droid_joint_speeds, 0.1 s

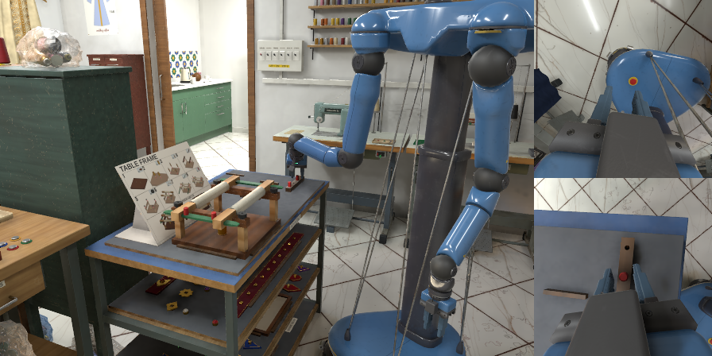R joints 89 2 95 -22 -77 47, 6 -665 838, -36 -35 -87, -71 71 1, 37. L joints -2 -23 69 0 -46 2, 175 213 567, 0 0 -100, 0 -100 0, 38. Torso joints 722. Base. Camera 1280 782 1436, -57 -76 -30, -80 60 0

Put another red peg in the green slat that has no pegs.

[0.00, 0.00, 0.00, 0.00, 0.00, 0.00, 1.00, 0.00, 0.00, 0.00, 0.00, 0.00, 0.00, 0.60, 0.000, 0.000, 0.000, 0.00]
